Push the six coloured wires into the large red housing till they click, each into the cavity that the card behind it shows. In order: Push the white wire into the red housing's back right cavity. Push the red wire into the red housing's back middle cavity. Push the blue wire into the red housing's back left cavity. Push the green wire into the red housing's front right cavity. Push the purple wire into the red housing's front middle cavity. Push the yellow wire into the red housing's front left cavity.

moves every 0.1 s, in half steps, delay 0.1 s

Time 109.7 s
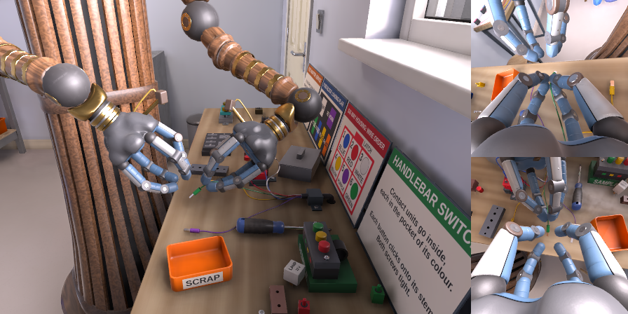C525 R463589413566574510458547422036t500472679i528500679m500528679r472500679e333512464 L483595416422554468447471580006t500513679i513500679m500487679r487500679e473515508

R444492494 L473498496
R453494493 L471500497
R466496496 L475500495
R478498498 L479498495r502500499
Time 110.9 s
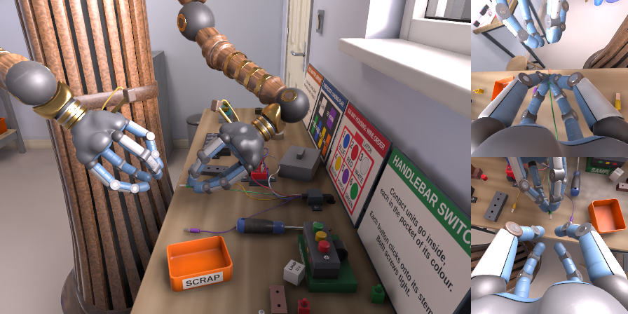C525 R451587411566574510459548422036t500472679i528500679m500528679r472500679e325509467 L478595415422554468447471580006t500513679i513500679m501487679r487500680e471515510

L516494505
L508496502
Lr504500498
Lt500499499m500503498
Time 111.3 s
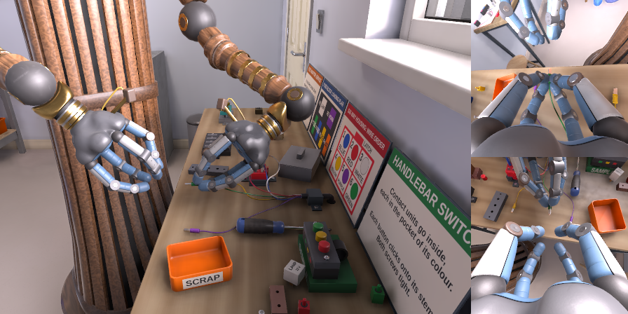C525 R451587411566574510459548422036t500472679i528500679m500528679r472500679e325509467 L480594415422554468447471580006t500513679i513500679m501487679r487500679e472515509

hold
L505494504502496492500t500498499m499503498
L513482511509492479500
L516476517513490470500i498500499
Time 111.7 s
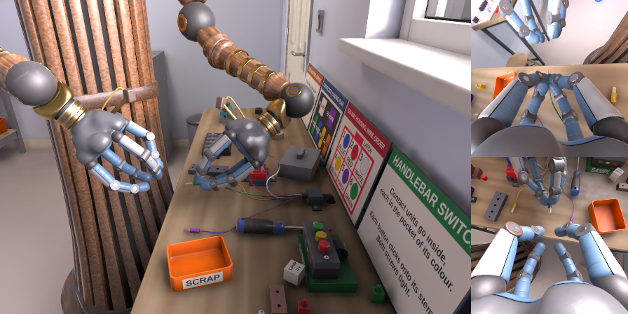C525 R451587411566574510459548422036t500472679i528500679m500528679r472500679e325509467 L482593416427561468443473577005t500513679i513500679m501487679r488500679e469516514

L514476522514490467500r504500497
L513480525514490467500
L514482526515488469500i498499499
L514484526515488469500t500498499m499503499r504499498
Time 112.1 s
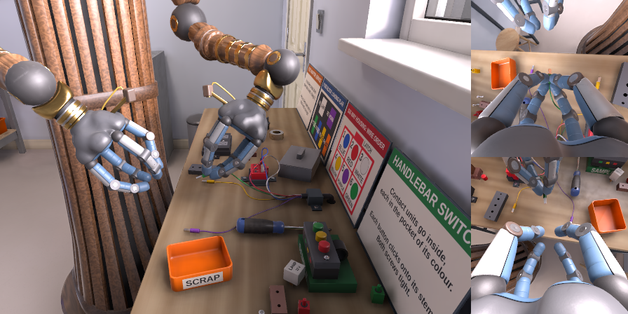C525 R451587411566574510459548422036t500472679i528500679m500528679r472500679e325509467 L486589421448580470430480569005t500513679i513500679m500488679r487501679e462516525

L512486527514490467500
R508498493500498500500 L511488528514490467500
R521498480500494500500 L511488528515490469500i497500499
R546498475499490503500 L512488527515490469500
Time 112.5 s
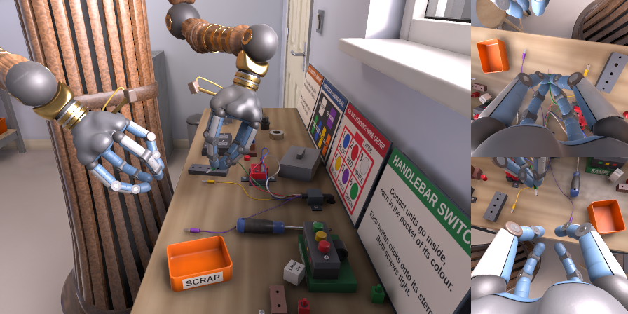C525 R453587409566574511460548422036t500472679i528500679m500528679r472500679e329511465 L490586427472593477421492561005t500513679i513500679m500487679r487500679e458516533

R570500478499488503500 L513490529515488469500
R590502486498484501500 L513492529514488467500
R598504493498482501500 L512494530514490467500
R601504498499482503500 L513496529514490467500t500497499r505499497
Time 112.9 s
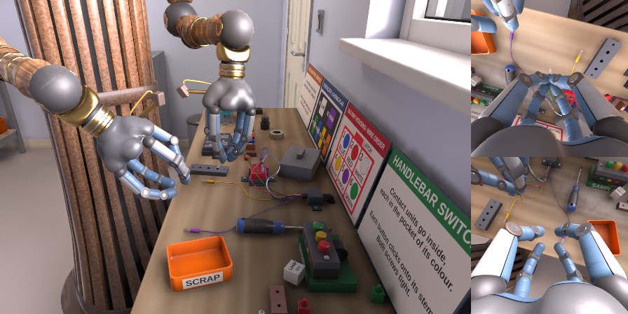C525 R472588405564575519470547417036t500472679i528500679m500528679r472500679e348515456 L494585434498599486416506554005t500513679i513500679m500487679r487500679e455515539

R603504501499482503500 L513498529515490469500i497500498
R602504504498482501500 L515498528517490468500
R601506507498484501500 L516500525516488466500t500498499r505499498
R601506509499484503500 L517504523514488467500m500504498
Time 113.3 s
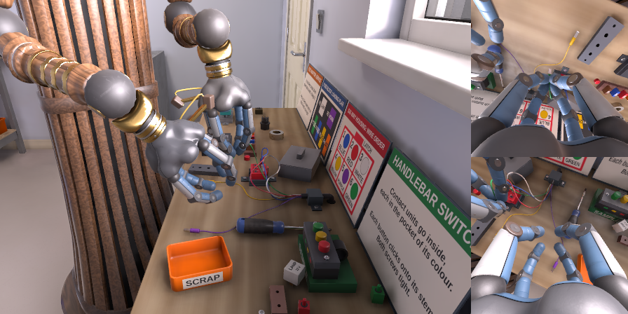C525 R495590406560575527481547414036t500472679i528500679m500528679r472500679e372516448 L499585440523597499415521548005t500512679i512500679m500487679r487500679e455514541

R599506510499482503500 L519508522514490467500
R592506514498484501500 L521510518516490466500
R583506515498486501500 L522514515517488468500r505499497
R569504515498488501500 L520520512515488469500
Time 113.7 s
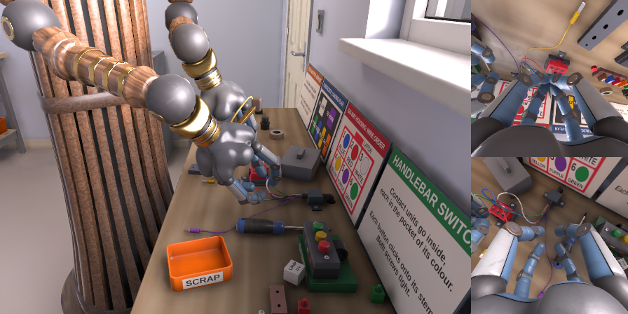C525 R517592408555576535492546412036t500472679i528500679m500528679r472500679e395510440 L505587444546588512418537544005t500512679i512500679m500487679r488500679e456515538

R556502515498490501500 L520524512513490470500
R541504517498492501500 L516522509509494479500
R531502515500494500500 L514522509504498491500
R517500511 L509516504
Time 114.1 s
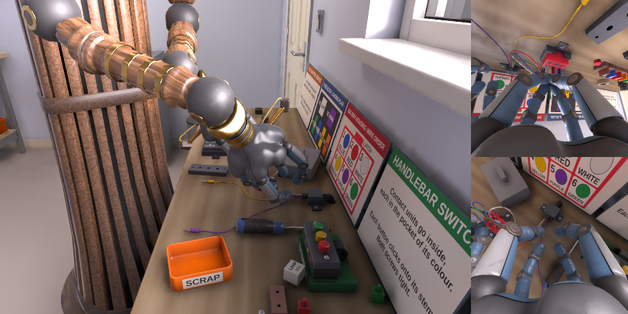C525 R527593412552577538498546411036t500472679i528500679m500528679r472500679e406506436 L510592447558579521422546543005t500512679i512500679m500487679r488500679e457516534

L504506503
hold
Lt500498498r506499497
hold
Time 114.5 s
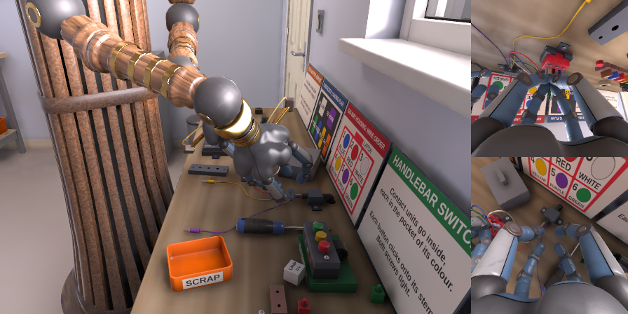C525 R528593412552577538498546411036t500472679i528500679m500528679r472500679e407505436 L511593447558579521422546543005t500512679i512500679m500487679r488500679e457516534

R498500501
Lt500498499
L498500501
L496506502500502504500
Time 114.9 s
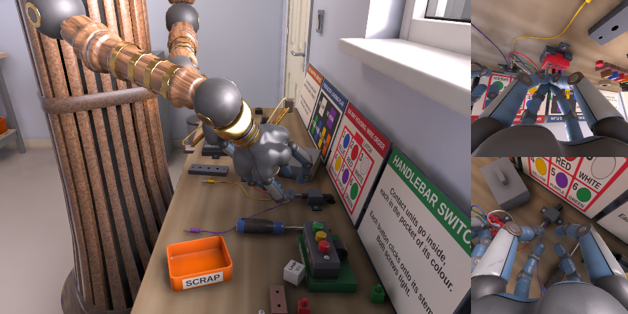C525 R528594412552577538498546411036t500472679i528500679m500528679r472500679e407505436 L511593447558579521422546543005t500512679i512500679m500487679r488500679e457516534

L496510500499502507500
Lm499505497
Lr505498497
hold
